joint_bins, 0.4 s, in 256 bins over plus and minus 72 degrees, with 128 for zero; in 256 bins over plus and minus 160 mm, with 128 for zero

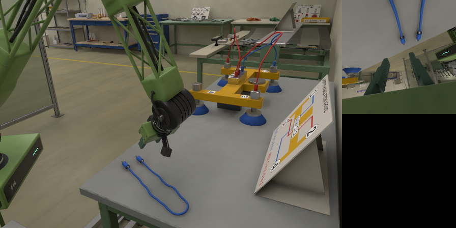R joints 15 36 122 37 58 18, 624 -23 90, -30 60 -74, -89 -45 -1, 50. Torso joints 570. Base. Camera 616 -801 533, 10 91 -40, 99 -13 -4

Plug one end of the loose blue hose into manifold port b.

131 133 133 134 124 121 122 128 128 128 128
